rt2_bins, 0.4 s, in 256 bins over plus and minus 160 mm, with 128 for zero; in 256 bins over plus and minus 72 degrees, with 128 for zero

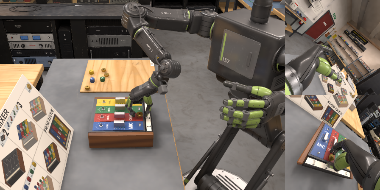R 435 -146 93, -1 0 -100, 77 -64 -1, 32, tips 15 23 124, 23 70 125, 6 71 126, -10 41 65, -22 39 57. L 469 257 419, 63 -77 9, -76 -64 -13, 96, tips 15 12 123, 21 -106 124, 4 -106 125, -13 -107 122, -28 -104 102. Base. Camera 951 600 782, -48 -68 -55, -82 57 2

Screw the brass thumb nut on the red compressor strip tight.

0 128 128 127 129 128 213 169 128 128 128 128 128 128 128 128 128 128 128 128 128 128 129 128 127 128 128 128 128 0 128 128 128 128 128 128 128 128 128 128 128 128 128 128 128 128 128 128
